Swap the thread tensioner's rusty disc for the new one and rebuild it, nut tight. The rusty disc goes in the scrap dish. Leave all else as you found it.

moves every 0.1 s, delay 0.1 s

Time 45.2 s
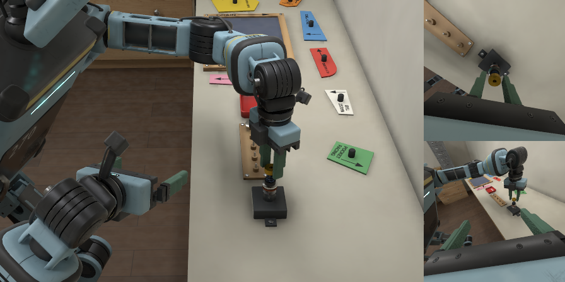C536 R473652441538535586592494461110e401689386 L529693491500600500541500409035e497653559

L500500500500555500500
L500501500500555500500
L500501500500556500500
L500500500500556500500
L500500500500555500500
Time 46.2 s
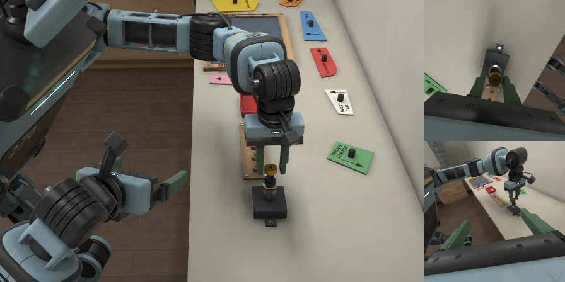C536 R473652441538535586592494461110e401689386 L529693491500600500400500504035e498651560

L500500500500556500500
L500500500500556500500
L500500500500555500500
L500500500500555500500
L500500500500555500500
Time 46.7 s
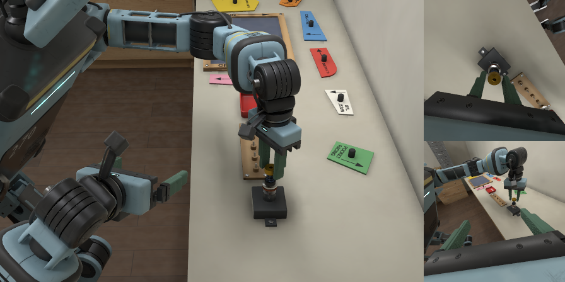C536 R473652441538535586592494461110e401689386 L529693491500600500452500588035e498650560

L501500500500555500500
L500500500500555500500
L500500500500555500500
L500500500500555500500
L500500500500552500500
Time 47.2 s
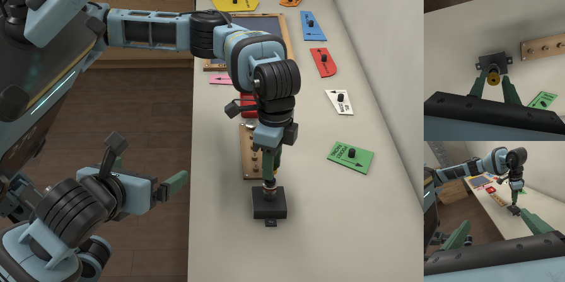C536 R473652441538535586592494461110e401689386 L529693491500600500549500587035e498649560

L500500500500533500500
hold
hold
L500500500500500500500
hold
L500500500500500500465
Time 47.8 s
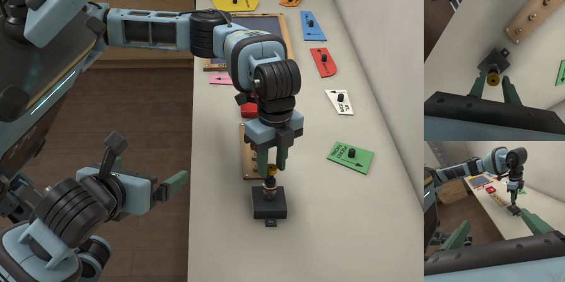C536 R473652441538535586592494461110e401689386 L529693491500600500585500553035e498649560

hold
hold
hold
hold
hold
L502500501500477500500
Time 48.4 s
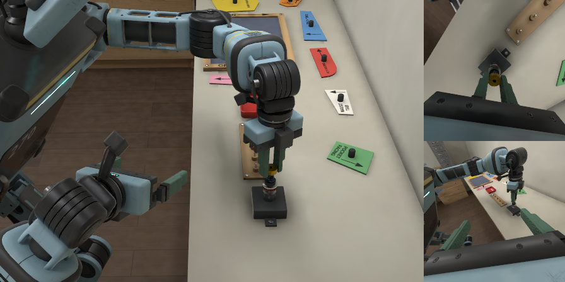C536 R473652441538535586592494461110e401689386 L529693490500600500585500553025e498649560

L502500501500453500500
L502500501501443500500
L502500501501443500500
L502500501500443499500
L502500501500442499500
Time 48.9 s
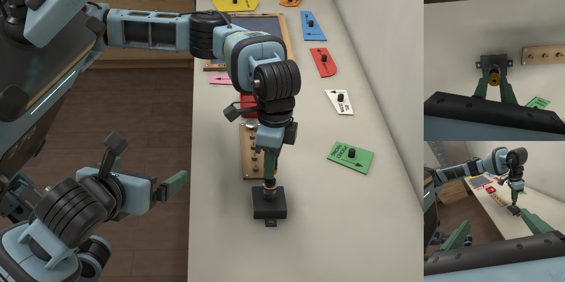C536 R473652441538535586592494461110e401689386 L529693490499600500517500599025e497649560

L502500501500442500500
L502500501501442500500
L502500501501443500500
L503500501501443499500
L503500501501442499500
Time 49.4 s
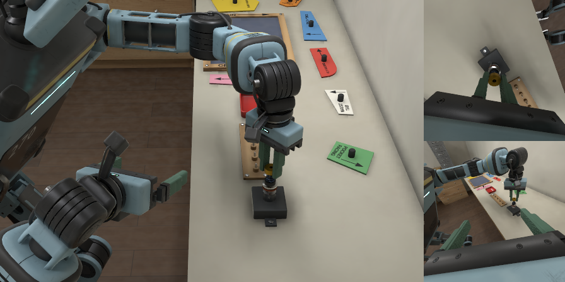C536 R473652441538535586592494461110e401689386 L529693490499600500424500565025e497650559

L503500501500442499500
L503500501500443499500
L503500501501443500500
L503500501501442500500
L503500501500442499500
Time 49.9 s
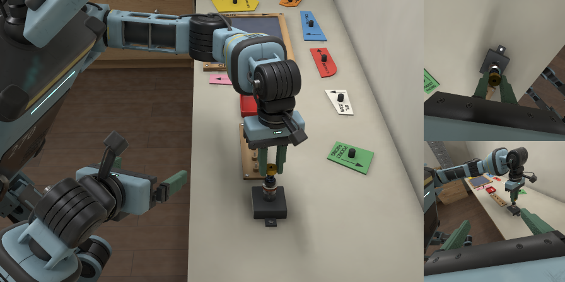C536 R472651441538535586592494461110e401689386 L529693490499600500406499467024e497651559

L503499501500443499500
L503499502501443499500
L503499502501442499500
L503499502500442499500
L502499502500442499500
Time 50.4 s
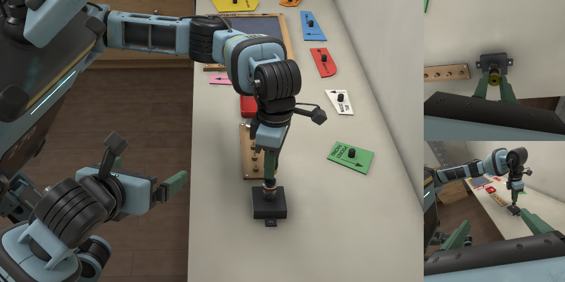C536 R473652441538535586592494461110e401689386 L529693490499600500481500402024e497652559

L502499502501443500500
L502499502501443500500
L502498502501442499500
L502498501501442499500
L502499501501442500500
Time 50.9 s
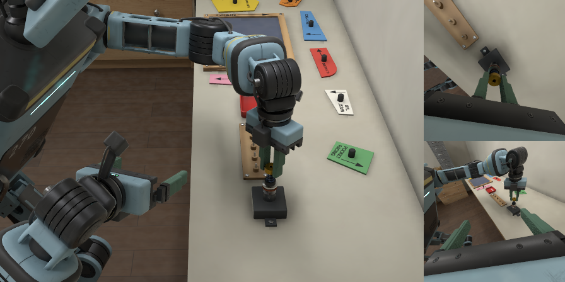C536 R473652441538535586592494461110e401689386 L529692491500600500575500434024e497653559

L501499501500443500500
L501499501500447499500
L501499501500466499500
L501500501500487500500
hold
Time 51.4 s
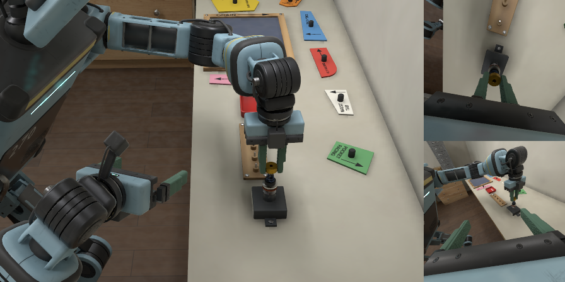C536 R473652441538535586592494461110e401689386 L529692491500600500600500509024e497655559

L501500501501499500500
hold
hold
L501495501
L501491502
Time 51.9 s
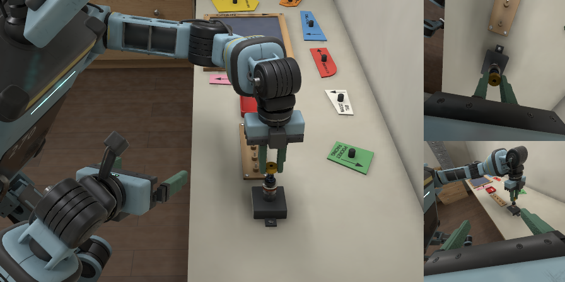C536 R473652441538535586592494461110e401689386 L529692491500600500599500511024e497655558

L501486505500502500500
L499487509500504500500
L496495519500508500500e504491522
L494507529500513500500e504496537
L493513536500516500500
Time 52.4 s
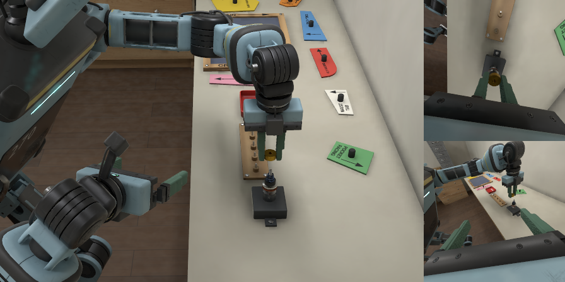C536 R473652441538535586592494461110e401689386 L528688497500600500600500502024e498651563

L493515537500516501500
L493517537500516501500
L493518535500516501500
L494522528500512500500
L496525518500508500500
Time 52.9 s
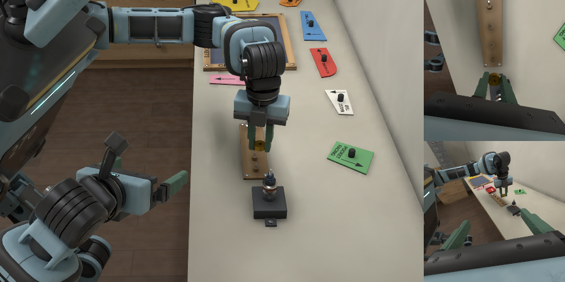C536 R473652441538535586592494461110e401689386 L525696516500600500596500473024e498656585

L498524509
L500518503
L500509500
L500503500500500500500
hold
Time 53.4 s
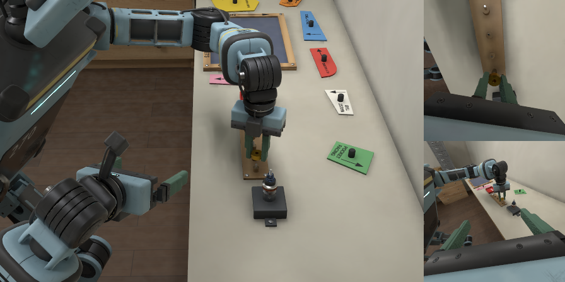C536 R473652441538535586592494461110e401689386 L524706519500600500595500468024e497661590

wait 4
L500501499
L500504499
L500510499
L500515500
L499514500
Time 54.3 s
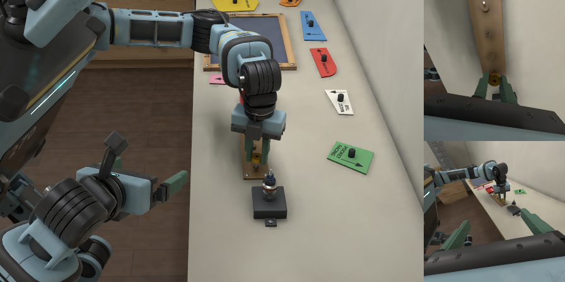C536 R473652441538535586592494461110e401689386 L524709519500600500595500468024e497662590

L499511500
L500506500
hold
hold
L500500500500500500510
L500499500
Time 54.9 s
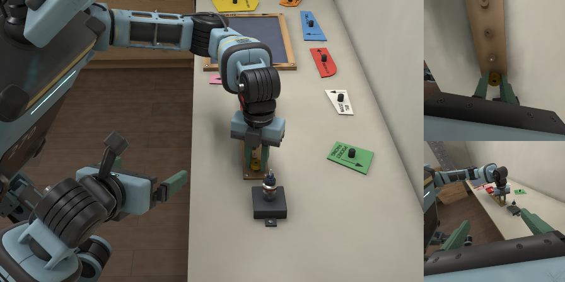C536 R473652441538535586592494461110e401689386 L524712519500600500595500468024e496664590

L500496500
L500493500
L500489500
L500485500
L500480500500502500500
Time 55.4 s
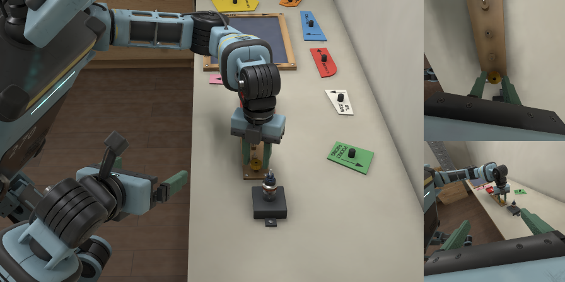C536 R473652441538535586592494461110e401689386 L524710519500600500595500468034e496663590

L501476498500506500500
L502475494500518500500
L502477490500531500500
L502482487500538500500
L502488486500540500500
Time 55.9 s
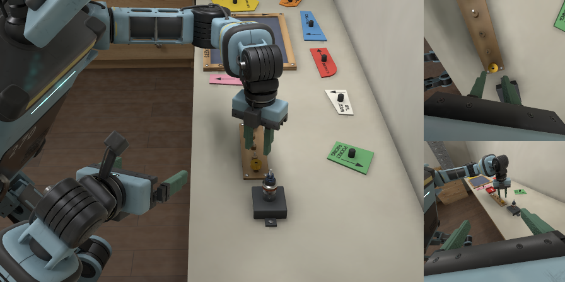C536 R473652441538535586592494461110e401689386 L524698517500600500583500445034e498657587

L502492487500540500500
L502493487500540500500
L503494487500540499500
L503494485499540497500
L503494484498540494500
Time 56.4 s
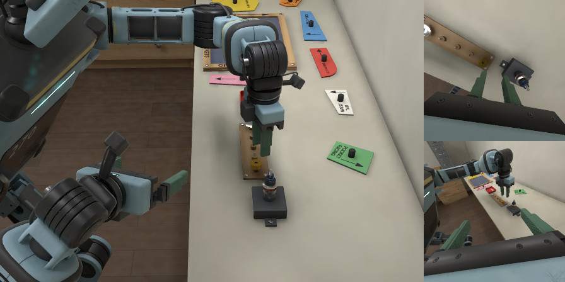C536 R473652441538535586592494461110e401689386 L526693510500600500524500403034e499654580

L504493483496539492500
L505491481493537488500
L506490478491535484500e499496510
L506491477489534482500
L505492477488534482500
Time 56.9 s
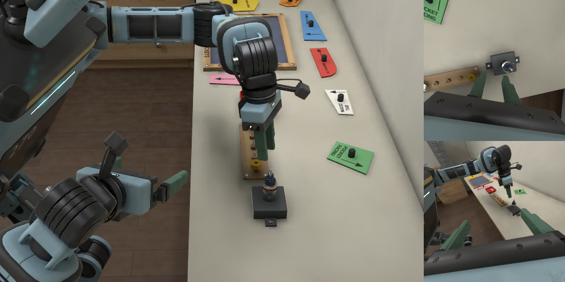C536 R473652441538535586592494461110e401689386 L528688500516598486455495411034e499652579

L504498478489531483500
L504504481490526485500
L502511488493516491500
L501514496497506497500
L500510500
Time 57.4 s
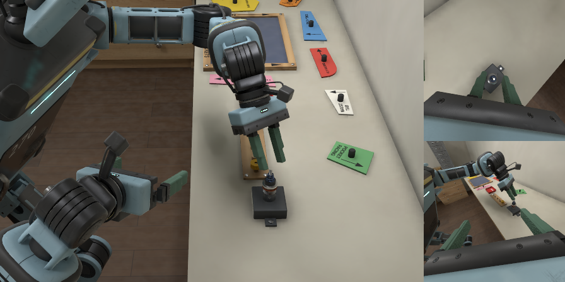C536 R473652441538535586592494461110e400689386 L530689489528587459417500444034e498657585

L500504500
hold
hold
hold
L500501500500500500486
L500504499
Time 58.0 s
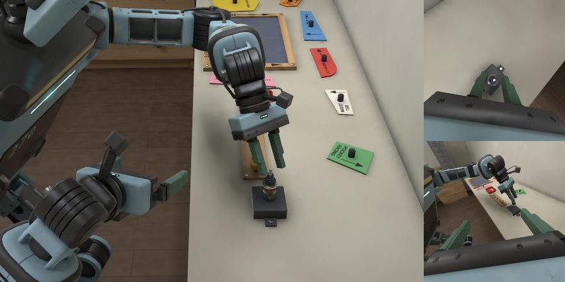C536 R473652441538535586592494461110e400689386 L530691489528587458417500445034e498659586

L500509499
L500512499
L500512500
L500509500
L500505500
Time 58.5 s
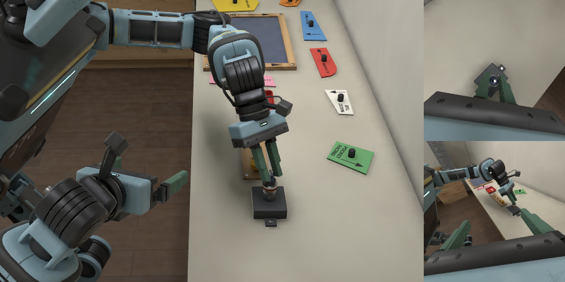C536 R473652441538535586592494461110e400689386 L530696489528587458417500445020e497661586

hold
hold
L500502500500500500480
hold
hold
hold
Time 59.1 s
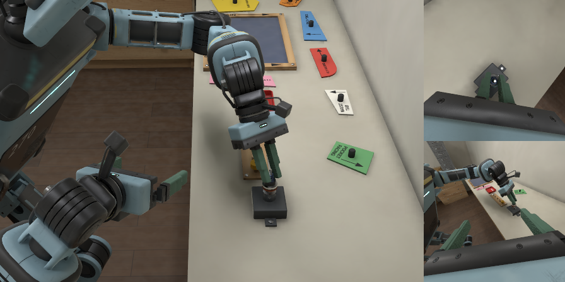C536 R473652441538535586592494461110e400689386 L530697489528586458417500445016e497661586

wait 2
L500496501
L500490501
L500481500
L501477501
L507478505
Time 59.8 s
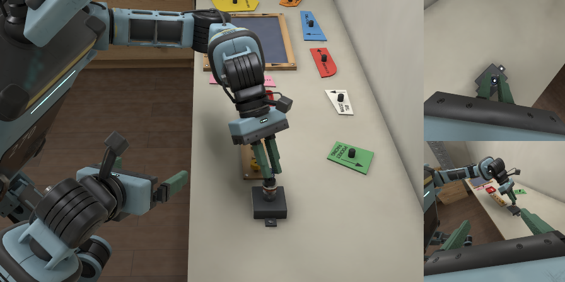C536 R473652441538535586592494461110e400689386 L530693489528586458417500445016e498659586

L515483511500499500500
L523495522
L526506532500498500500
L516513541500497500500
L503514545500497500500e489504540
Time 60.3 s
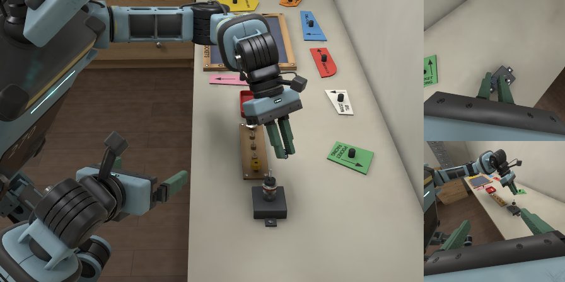C536 R473652441538535586592494461110e400689386 L539687498528586458418500443015e497657591

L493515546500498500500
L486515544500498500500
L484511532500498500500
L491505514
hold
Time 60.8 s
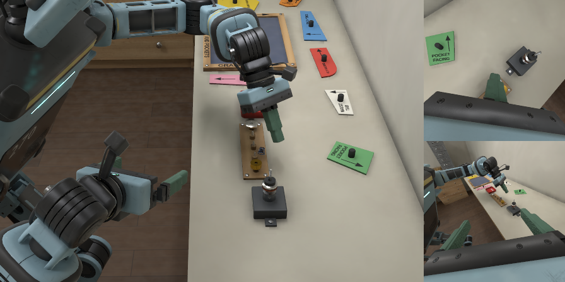C536 R473651441538535586592494461110e401689386 L535694520531586460420500440000e489660612

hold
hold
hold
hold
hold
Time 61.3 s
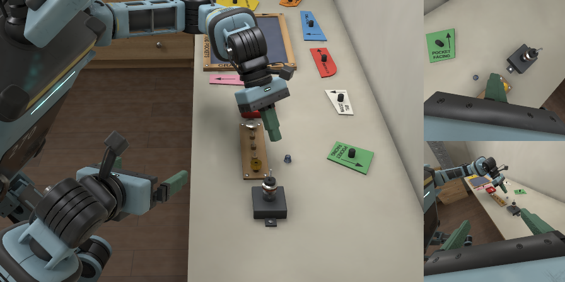C536 R473652441538535586592494461110e401689386 L535695521531586460420500440000e489660613

L500500500500500500539
hold
hold
hold
hold
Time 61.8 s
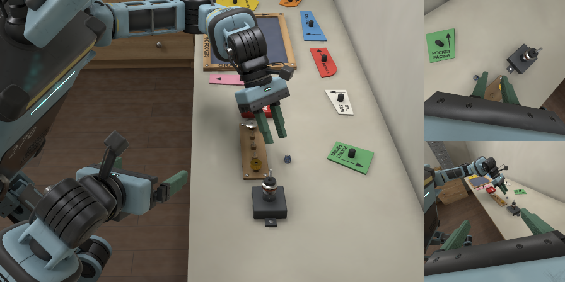C536 R473652441538535586592494461110e401689386 L535695521531586460420500440036e489660613

hold
hold
L500492498
L499481494
L497480479500501500500
L494487462500503500500
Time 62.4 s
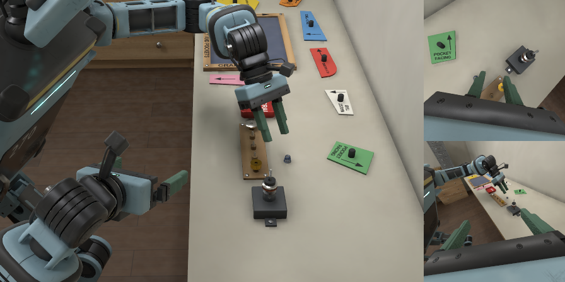C536 R473652441538535586592494461110e401689386 L535691520531586460420500440039e490659612

L492494451500503500500
L492498448500503500500
L493506452500503500500
L494514459500502500500e507503465
L496518475500501500500
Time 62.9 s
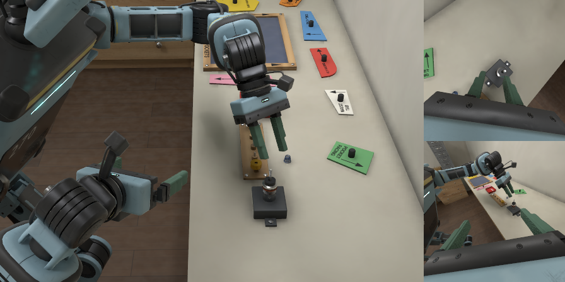C536 R473652441538535586592494461110e401689386 L531688496528586458417500444039e497658591

L498518490
L500513499
L500505501
hold
hold
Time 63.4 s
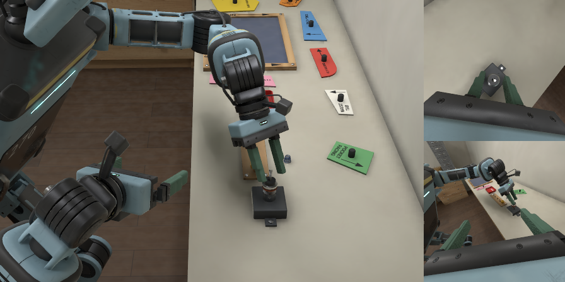C536 R473652441538535586592494461110e401689386 L530695489528587458417500445039e497661586

hold
L500506500
L500512499
L500510499
hold
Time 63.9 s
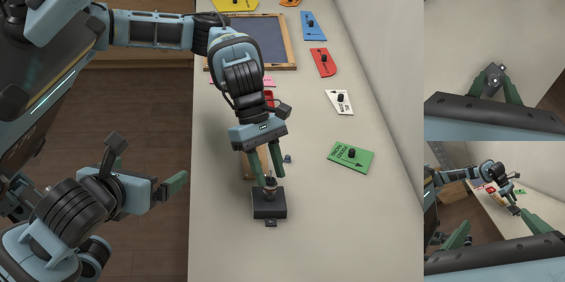C536 R473652441538535586592494461110e401689386 L530698489528587458417500445039e497662586

hold
L500500500500500500461
hold
hold
hold
hold
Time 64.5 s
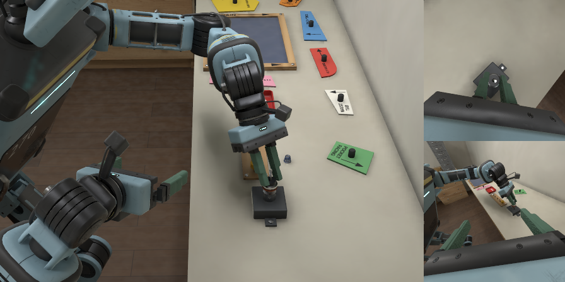C536 R473652441538535586592494461110e401689386 L530699489528586458417500445023e497663586

hold
L500496500
L500492500
L500487500
L500484500
L500481500
L501481502
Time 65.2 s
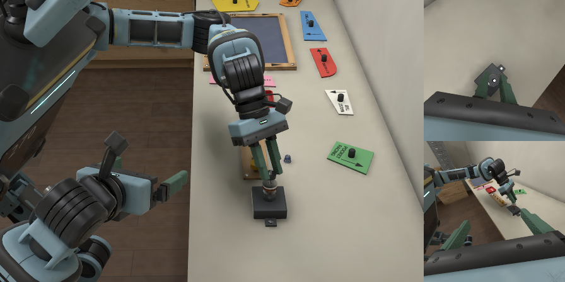C536 R473652441538535586592494461110e401689386 L530694489528586458417500445023e497660586

L506482507
L510486516
L512498530500498500500
L511510542500497500500
L504517549500497500500
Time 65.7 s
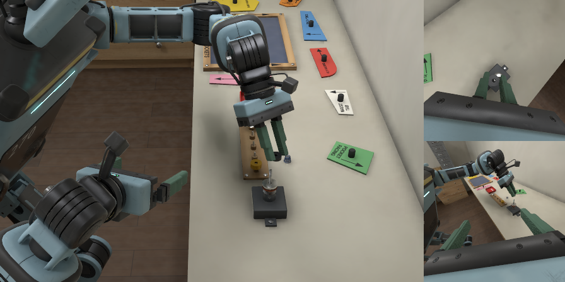C536 R473652441538535586592494461110e401689386 L533686496528586458417500444023e497657591

L496518550500497500500e483506548
L487518549500497500500e480503547
L480518545
L479522535500498501500
L482526524
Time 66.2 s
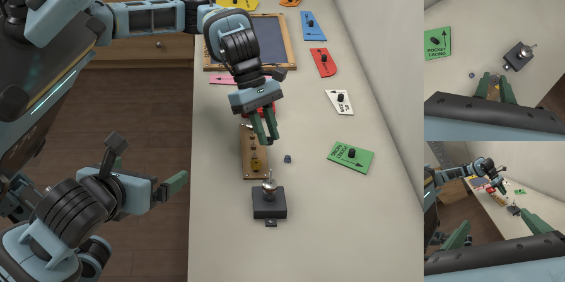C536 R473651441538535586592494461110e401689386 L530696522531586460420500440023e487660615

L489525513
L496520504
L500512500
hold
L500500500
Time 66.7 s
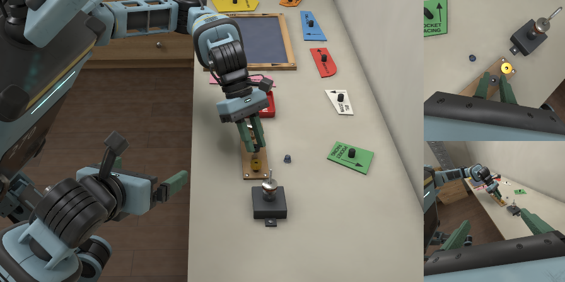C536 R473652441538535586592494461110e401689386 L525707529531586460421500439023e482664623

hold
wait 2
L500502500
L500505501
L499511501
L499514500
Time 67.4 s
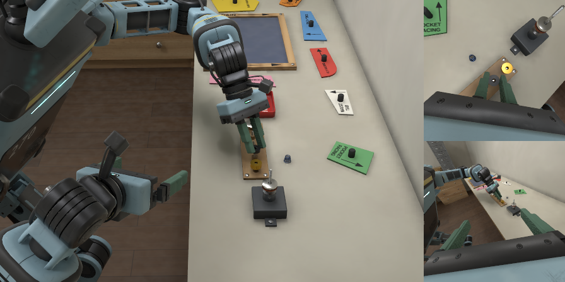C536 R473652441538535586592494461110e401689386 L525708529531586460421500439023e482665623

L500510499
hold
L500502500
hold
L500502500500500500524
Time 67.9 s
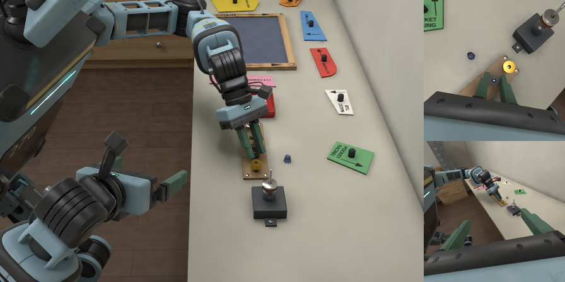C536 R473651441538535586592494461110e401689386 L525711529531586460421500439023e482666623

L500501500
L500498500
L500495500
L500494500
L500493500
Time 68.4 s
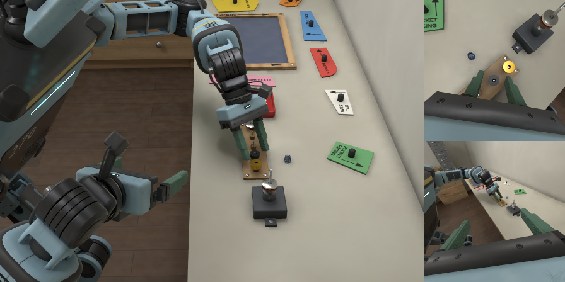C536 R473652441538535586592494461110e401689386 L525711529531586460421500439047e482666623

L500489500
L501482499
L501476495e506489494
L503473481500501500500e514489482
L505473466501502500500e521491470
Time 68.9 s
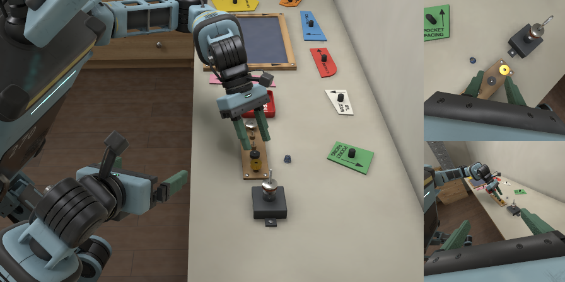C536 R473651441538535586592494461110e401689386 L525701527531586460421500439047e483663622

L506478455501503500500e524495459
L506483449500503500500e523495453
L507485447500503500500
L507487449500503500500
L506497455
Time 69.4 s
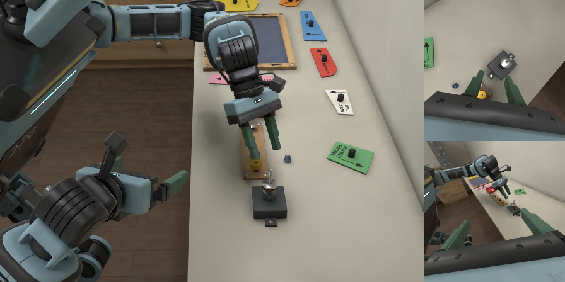C536 R473652441538535586592494461110e401689386 L529691502528587459418500443047e494659600

L505509465500502499500
L502517480
L501518493
L500511499499500500500
hold
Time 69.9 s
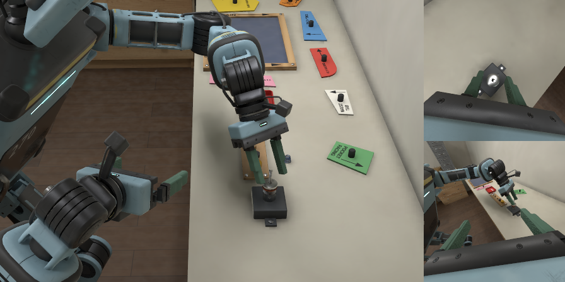C536 R473652441538535586592494461110e401689386 L530697489528587459416500445047e497661585

hold
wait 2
L501506500
L501511500
L500509500
hold
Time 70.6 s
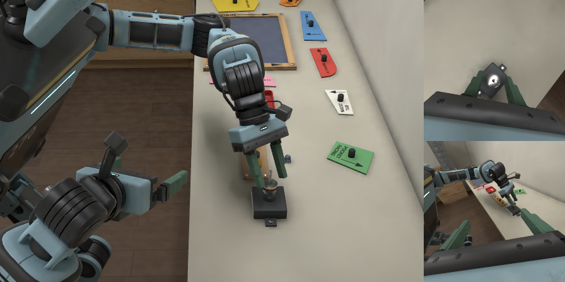C536 R473652441538535586592494461110e401689386 L530699489528587458416500445047e497663586

hold
L500500500500500500460
L500500500500500500460
L500500500500500500460
L500500500500500500469
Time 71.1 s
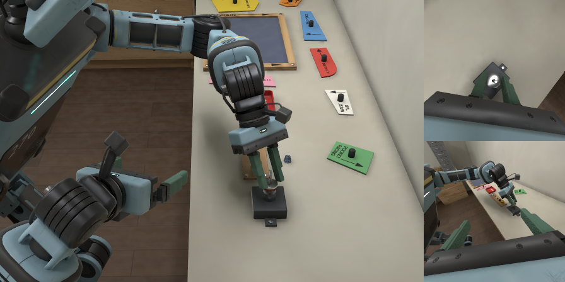C536 R473652441538535586592494461110e401689386 L530700489528587458416500445031e497664586

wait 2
L500497500
L500492500
L500485500
L500481500
L500478500
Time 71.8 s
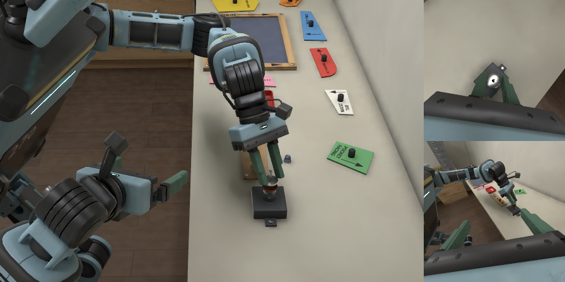C536 R473652441538535586592494461110e401689386 L530697489528587458416500445031e497662586

L500478501
L499480508
L499485518500499500500e498490517
L497496532500498500500
L496507543500498500500
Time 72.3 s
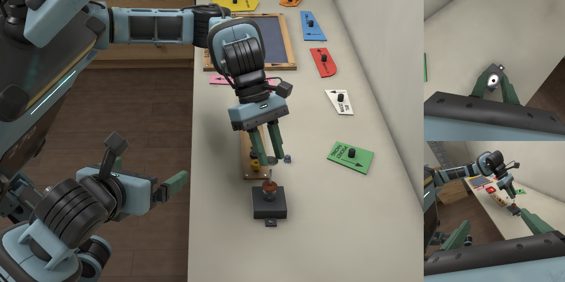C536 R473652441538535586592494461110e401689386 L530686493528586458417500445031e497657588

L495513548500498501500
L494513549500498501500
L494513549501498500500
L494514548501498500500
L495513548500498500500
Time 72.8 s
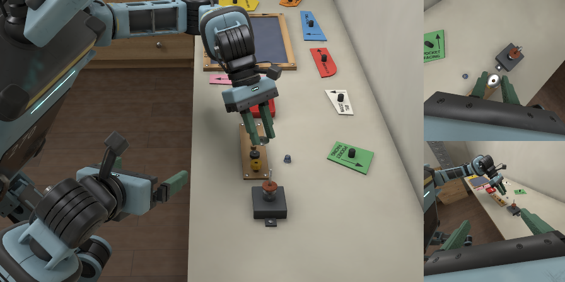C536 R473652441538535586592494461110e401689386 L527691517530587459419500441031e489660612

L495514546500498501500
L496520537500498501500e476498532
L497525524
L499523512
L500518504
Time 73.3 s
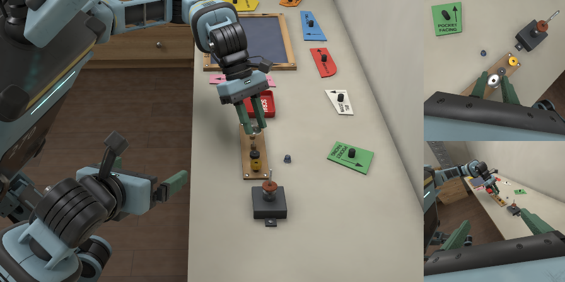C536 R473652441538535586592494461110e401689386 L525701539530587460421500439031e477660630

L500511500
hold
hold
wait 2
L500502500
L501505501
